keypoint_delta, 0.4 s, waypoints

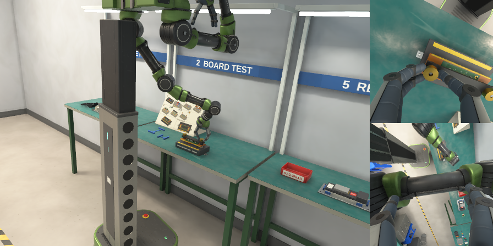R 96 -47 1478, 0 100 0, 79 0 62, 126, tips 0 -75 146, 12 74 147, -12 74 147. L 155 671 1679, 1 100 -1, -92 1 38, 23, tips 0 21 146, 12 -19 147, -12 -20 147. Base. Camera 1572, 2 32 95, 100 -6 0

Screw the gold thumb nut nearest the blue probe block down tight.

R499500500 L501499500534500513463501491t500495498i500500500m500502499 B500500500
